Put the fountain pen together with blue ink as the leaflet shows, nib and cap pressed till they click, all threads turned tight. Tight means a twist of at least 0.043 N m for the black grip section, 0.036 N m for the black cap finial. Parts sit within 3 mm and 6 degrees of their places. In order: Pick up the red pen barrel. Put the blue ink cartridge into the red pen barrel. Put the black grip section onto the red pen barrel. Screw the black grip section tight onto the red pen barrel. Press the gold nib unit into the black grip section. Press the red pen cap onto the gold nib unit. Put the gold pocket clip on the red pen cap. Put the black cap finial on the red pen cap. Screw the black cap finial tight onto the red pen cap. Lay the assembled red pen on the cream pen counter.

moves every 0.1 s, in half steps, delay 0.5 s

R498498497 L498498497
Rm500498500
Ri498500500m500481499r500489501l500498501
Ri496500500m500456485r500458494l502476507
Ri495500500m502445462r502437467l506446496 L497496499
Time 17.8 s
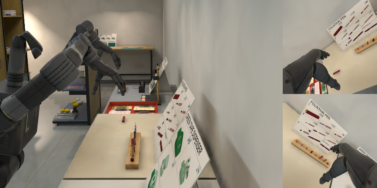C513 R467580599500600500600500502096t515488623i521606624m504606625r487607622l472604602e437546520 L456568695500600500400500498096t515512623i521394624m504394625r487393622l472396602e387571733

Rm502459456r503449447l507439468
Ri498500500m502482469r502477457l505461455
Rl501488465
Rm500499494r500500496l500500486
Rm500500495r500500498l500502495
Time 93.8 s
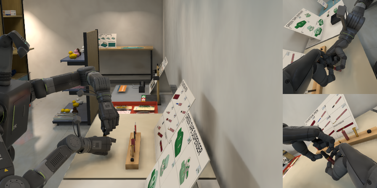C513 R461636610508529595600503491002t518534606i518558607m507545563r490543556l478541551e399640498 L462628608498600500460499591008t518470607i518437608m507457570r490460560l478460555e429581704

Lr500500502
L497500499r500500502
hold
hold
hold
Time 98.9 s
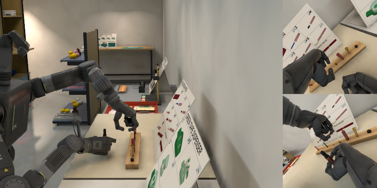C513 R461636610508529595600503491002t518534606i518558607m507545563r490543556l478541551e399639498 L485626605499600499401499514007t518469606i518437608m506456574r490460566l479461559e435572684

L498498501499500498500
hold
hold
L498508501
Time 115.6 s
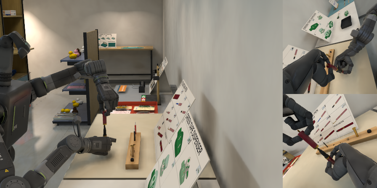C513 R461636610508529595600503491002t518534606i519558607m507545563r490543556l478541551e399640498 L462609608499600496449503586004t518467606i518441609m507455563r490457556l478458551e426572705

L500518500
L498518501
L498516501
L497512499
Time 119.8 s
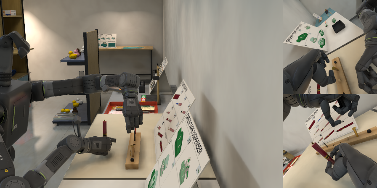C513 R461636610508529595600503491002t518534606i519558607m507545563r490543556l478541551e399640498 L487619585499600495487504599016t517474607i517432608m506457574r490460566l479461559e441585670

hold
L499514503
L500530504499500498500
L500536504
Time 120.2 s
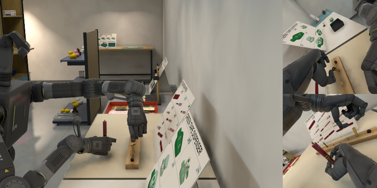C513 R461636610508529595600503491002t518534606i519558607m507545563r490543556l478541551e399640498 L491627581500600495493505600016t517474607i517432608m506457574r490460566l479461559e441589664

L500524504
L498512501
hold
hold
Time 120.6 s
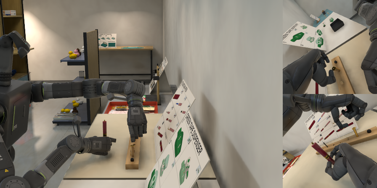C513 R461636610508529595600503491002t518534606i519558607m507545563r490543556l478541551e399640498 L491628581500600495493505600016t517474607i517432608m506457574r490460566l479461559e441589664

Lt501497500i500503500
Lt501495500i501505500
hold
Li500505500
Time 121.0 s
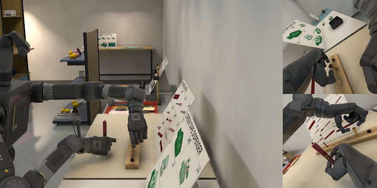C513 R461636610508529595600503491002t518534606i519558607m507545563r490543556l478541551e399640498 L492633582501600495493506600016t517474607i517432608m506457574r490460566l479461559e441593665

Li500505500
Lt500499500i500505500
Lt500498500i501505500
Lt500496500i501505500
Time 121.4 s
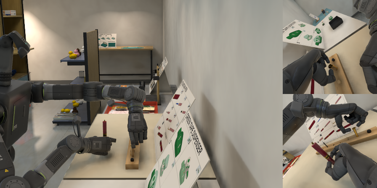C513 R461636610508529595600503491002t518534606i519558607m507545563r490543556l478541551e399640498 L492634581501600495493505600011t517471607i518435608m506457574r490460566l479461559e441593665

Li501505500
Lt500499499i500502499
Lt500498498i500503498m500500497r500500497l500500498
hold
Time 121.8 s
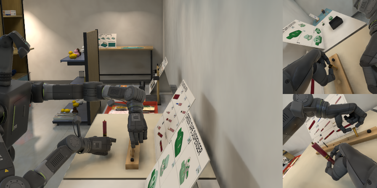C513 R461636610508529595600503491002t518534606i519558607m507545563r490543556l478541551e399640498 L492634581501600495493506600006t518469607i518440608m506457574r490460566l479461559e441593665

Lt501496498i501504498m500500497r500500497l500500497
Lm500500497r500500497
Lt500498499m500500497l501499498
Lm500500497r500499498l501499498
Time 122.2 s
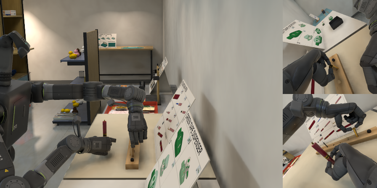C513 R461636610508529595600503491002t518534606i519558607m507545563r490543556l478541551e399640498 L492633581501600494493506600003t517468607i519443609m506457574r490460566l479461559e441593665

L497494502
L497486502
L494474506500498500500m500499499r500499498l500500499
L488460512500496500500
L481448519500494500500e495468531
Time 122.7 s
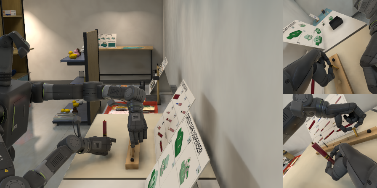C513 R461636610508529595600503491002t518534606i519558607m507545563r490543556l478541551e399640498 L492633581501600494493506600002t518466606i519443608m506456570r490460562l478460556e441593665

Ri504480486 L472436524500492500500e493458542
L467432527500490500500
L463432532500488500500
L454440535500488500500
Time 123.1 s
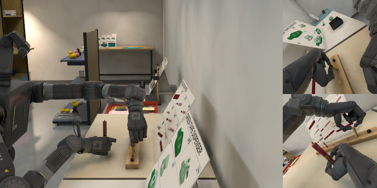C513 R461636610508529595600503491002t518534606i519558607m507545563r490543556l478541551e399640498 L492631581501600495493505600002t517466606i519443608m506456567r490459560l479459554e441592666

L441450538500488500500
L428466539500488500500
L422480541499486503500e470474574
L418492543499486503500
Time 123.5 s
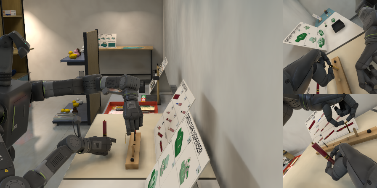C513 R461636610508529595600503491002t518534606i519558607m507545563r490543556l478541551e399640498 L487620586501600495488505599002t517466606i519443608m506455567r490459559l479459554e440584673

L420496546501486502500
L442504552500488500500
L476514557500488500500
L500518547501492502500
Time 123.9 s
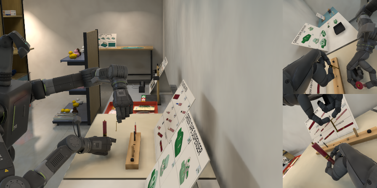C513 R461636610508529595600503491002t518534606i519558607m507545563r490543556l478541551e399640498 L476610593502600495479506598002t517466606i519443608m506455567r490459559l479459554e436578686

L504510526501496502500
L501500506
hold
Lt501499500
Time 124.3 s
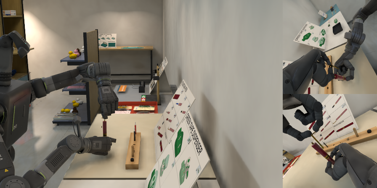C513 R461636610508529595600503491002t518534606i519558607m507545563r490543556l478541551e399640498 L461609602503600495470506595002t517466606i519443608m506455567r490459559l479459554e430575700

hold
hold
L499500498
L501502497
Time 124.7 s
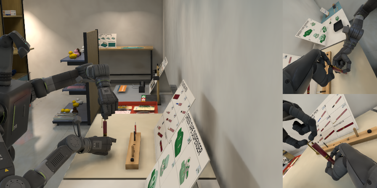C513 R461636610508529595600503491002t518534606i519558607m507545563r490543556l478541551e399640498 L462612608502600495466506594002t517466606i519443608m506455567r490459559l479459554e427577705

hold
hold
hold
hold
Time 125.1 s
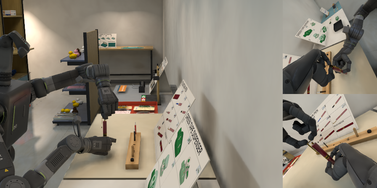C513 R461636610508529595600503491002t518534606i519558607m507545563r490543556l478541551e399640498 L462612608502600495466505594002t518467607i519443608m506455567r490459559l479459554e427577705

hold
L497500499
Rt501520490
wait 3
L500500500
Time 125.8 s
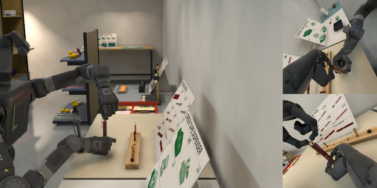C513 R461636610508529595600503491002t518534606i519558607m507545563r490543556l478541551e399640498 L462612607502600495466505594002t518467607i519444608m506455567r490459559l479459554e428577705

L500502500
L500506500
L497508499
L497508499
hold
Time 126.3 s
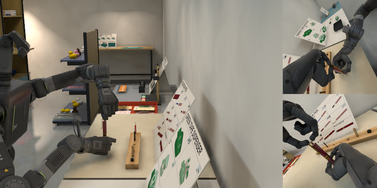C513 R461636610508529595600503491002t517534606i519558607m507545563r490543556l478541551e399640498 L462613607502600495466505594002t518467607i519444608m506455567r490459559l479459554e428577705

hold
L498498501
hold
hold
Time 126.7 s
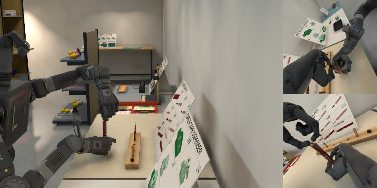C513 R461636610508529595600503491002t517534606i519558607m507545563r490543556l478541551e399640498 L462614607502600495466505594002t518467607i519444608m506455567r490459559l479459554e428578705

Li500502499
Lt500500499i500501500
Lt500501500i500499500
Lt500502500i500498500
Lt500503501i500497500
Lt500504500i500496500
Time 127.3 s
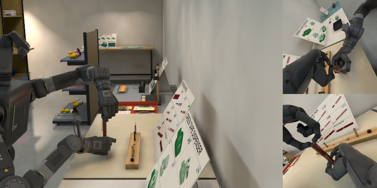C513 R461636610508529595600503491002t517534606i519558607m507545563r490543556l478541551e399640498 L462615607502600495466505594002t518467607i519444608m506455567r490459559l479459554e428578705

Lt500504500i499493500m500501503r500500502l500500502
Lt500502500m500501505l500501504
Lt499500500m500500505
Lm500500504r500500502l501501503
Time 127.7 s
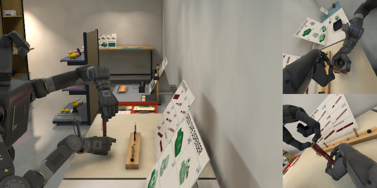C513 R461636610508529595600503491002t517534606i519558607m507545563r490543556l478541551e399640498 L462615607502600495466505594004t518468607i519442608m506455567r490459559l479459554e428578705

L501490497500496500500t499502500i499497500m500500503l500500502
L506476491501488502500r500500502e502474487
L521470473503480501500r500500502l500500501
L540480447503476501500r500500502
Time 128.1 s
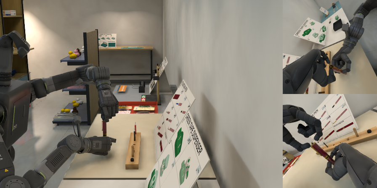C513 R461636610508529595600503491002t517534606i519558607m507545563r490543556l478541551e399640498 L462615607502600495466505594011t518472607i518435608m506457570r490459561l478460556e428578705

L554494427503474501500r500500502
L564500416503472501500
L564504416503472501500r500501501
L559512424503472501500r500501501e523488404
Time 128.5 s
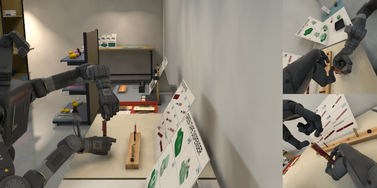C513 R461636611508529595600503491002t517534606i519558607m507545563r490543556l478541551e399640498 L463612606502600496461505592014t517474607i517432608m506456574r490459563l478461559e428576704

L551526434500476500500e517496417
L541536449500482500500
L533548461500488500500
L526556470501492497500
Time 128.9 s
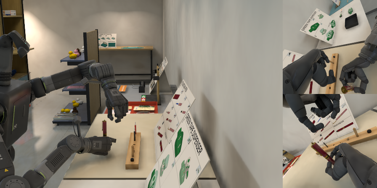C513 R461636610508529595600503491002t517534606i519558607m507545563r490543556l478541551e399640498 L474611592501600498445502584015t517474607i517432608m506456574r490459565l478461559e434571689

L521562473501492497500
L519562474499492498500
L519562477500492500500
L519556477500492500500
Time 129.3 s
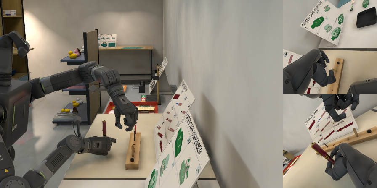C513 R461636610508529595600503491002t517534606i519558607m507545563r490543556l478541551e399640498 L484617579500600499434500575015t517474607i517432608m506456574r490460566l478461559e438571672

L515544482500494500500e502520468
hold
hold
L497498502
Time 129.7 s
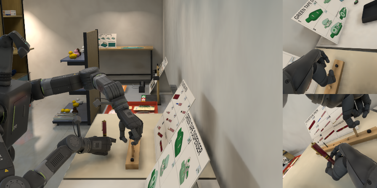C513 R461636610508529595600503491002t517534606i519558607m507545563r490543556l478541551e399640498 L489629573500600500430500571015t517474607i517432608m506456574r490460566l478461559e440577664

hold
L498502501
L499518503500498500500
L499536506
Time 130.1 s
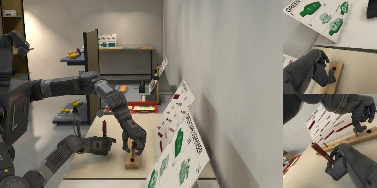C513 R461636610508529595600503491002t517534606i519558607m507545563r490543556l478541551e399639498 L491637570500600500427500569015t517474607i517432608m506456574r490460566l478461559e440581658

L498538504
L499528503
L499514503
hold
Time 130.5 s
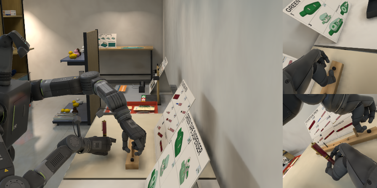C513 R461636610508529595600503491002t517534606i519558607m507545563r490543556l478541551e399639498 L491637570500600500427500569015t517474607i517432608m506456574r490460566l478461559e440581658

hold
Lt501495500i501505500
hold
Li500505500
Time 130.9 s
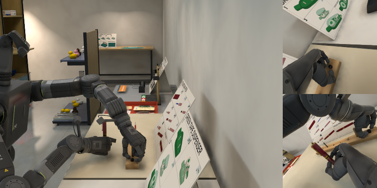C513 R461636610508529595600503491002t517534606i519558607m507545563r490543556l478541551e399639498 L491644571500600500427500568015t517474607i517432608m506456574r490460566l478461559e441585658

Li501505500
Lt499499499i500505500
Lt500498500i501505500
Lt499497500i500505500
Lt500498500i500503500
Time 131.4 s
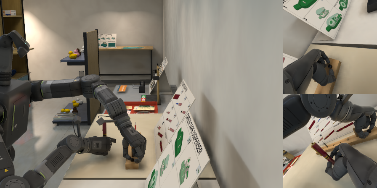C513 R461636610508529595600503491002t517534606i519558607m507545563r490543556l478541551e399639498 L491644571500600500427500568010t518471607i518436608m506456574r490460566l478461559e441585658

Lt500499498i500502498
Lt501496497i501504497m500500497r500500497l501500498
Lt501494496i501506496
Lm500500497r500500497l501499497
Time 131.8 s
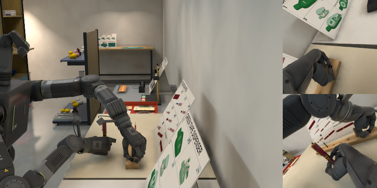C513 R461636610508529595600503491002t517534606i519558607m507545563r490543556l478541551e399639498 L491644571500600500427500568005t518468607i518441608m506456574r490460566l478461559e441585658

Lt500494498i501507497m500500497r500500497
Lm500500497r500500497l500500498
Lm500500497r500500497l500500498
Lm500500497r500500497l500500498
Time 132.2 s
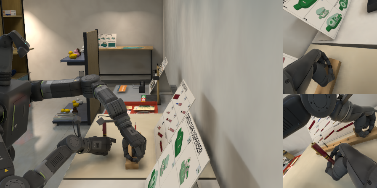C513 R461636610508529595600503491002t517534606i519558607m507545563r490543556l478541551e399639498 L491644571500600500427500568003t518467606i518442608m506456573r490460565l479461559e441585658

hold
Lt501494497m500500497r500499497l500499498
hold
hold
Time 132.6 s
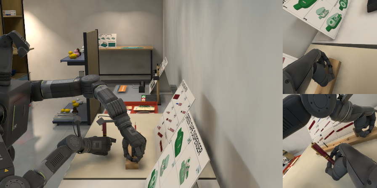C513 R461636610508529595600503491002t517534606i519558607m507545563r490543556l478541551e399639498 L491644571500600500427500568002t518466606i518442608m506456569r490460561l479460556e441585658

L499498503m500499498r499499499l500499498
hold
hold
L498490504r500498499
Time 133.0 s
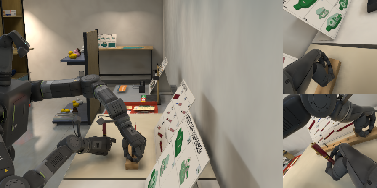C513 R461636610508529595600503491002t517534606i519558607m507545563r490543556l478541551e399639498 L491644571500600500427500568002t517466606i518442608m506456566r490460559l479460554e441585658

L496478505
L492460510
L487446517500502500500
L481434523500504500500e495458526
L478426525500506500500
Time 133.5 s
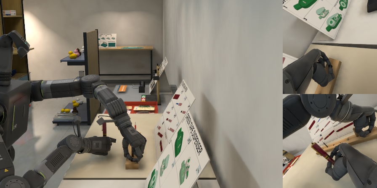C513 R461636610508529595600503491002t517534606i519558607m507545563r490543556l478541551e399639498 L492644571500600500427500568003t518466606i518442608m506455563r490458556l478458551e441585659

L479422527500506500500
L477420528500506500500
Rt503520489 L477424531
L473428536500504500500
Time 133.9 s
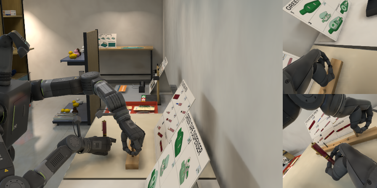C513 R461636610508529595600503491002t517534606i519558607m507545563r490543556l478541551e399639498 L490636573500600500427500569003t518466606i518442608m506455563r490457556l478458550e441582661

L464440545500506500500e483468553
L455456556501508502500
L447476567501508502500
L442490573501510502500
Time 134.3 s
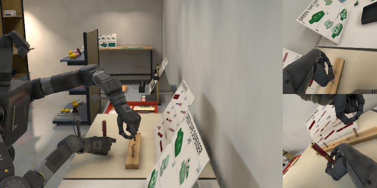C513 R461636610508529595600503491002t517534606i519558607m507545563r490543556l478541551e399640498 L486621578501600500430500571003t518466606i518442608m506455563r490457556l478458550e439574668

L440502574500510500500
L441504572500508500500e469504583
L446506568501508502500e467506576
L452504560501508502500e469504561
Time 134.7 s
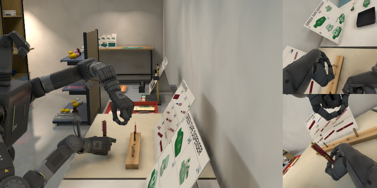C513 R461636610508529595600503491002t518534606i519558607m507545563r490543556l478541551e399640498 L480611586501600500433501574003t518466606i518442608m506455563r490457556l478458550e436567678

L470502535
L485500514
hold
L500498500
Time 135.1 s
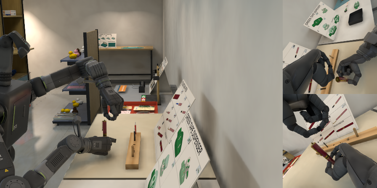C513 R461636610508529595600503491002t518534606i519558607m507545563r490543556l478541551e399640498 L467611602501600500438501578003t518466606i518442608m506455563r490457556l478458550e430568694

hold
L500498500499500503500
L500500500498500504500
L500502500496500505500
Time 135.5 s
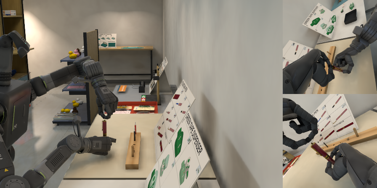C513 R461636611508529595600503491002t518534606i519558607m507545563r490543556l478541551e399640498 L462611608501600500440500580003t518466606i518442608m506455563r490457556l478458550e426568703

L497508499
L497510499
L498512501
L498508501
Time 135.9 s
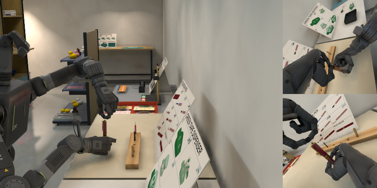C513 R461636610508529595600503491002t518534606i519558607m507545563r490543556l478541551e399640498 L462611608499600500440500580003t518466606i518442608m506455563r490457556l478458550e426568703

hold
hold
hold
L500500500500536500500
